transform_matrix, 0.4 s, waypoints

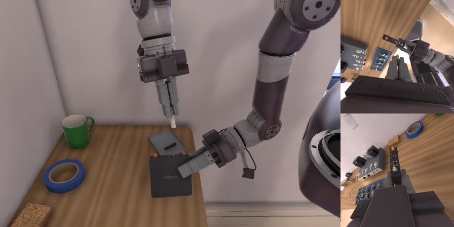R 350 163 132, 44 78 -44, 65 -62 -45, 25. L 394 170 284, -33 5 -94, -45 -89 10, 8. Camera 101 486 553, 57 -61 -54, -72 -69 3
right matrix: 0.622 0.645 0.444 0.350 0.087 -0.620 0.780 0.163 0.778 -0.446 -0.441 0.132; gripper: 0.025
left matrix: 0.833 -0.448 -0.325 0.394 -0.456 -0.888 0.054 0.170 -0.313 0.104 -0.944 0.284; gripper: 0.008

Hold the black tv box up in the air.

right matrix: 0.550 0.720 0.423 0.349 0.225 -0.615 0.756 0.179 0.804 -0.320 -0.500 0.143; gripper: 0.015
left matrix: 0.756 -0.572 -0.318 0.388 -0.561 -0.817 0.134 0.165 -0.337 0.077 -0.938 0.265; gripper: 0.000
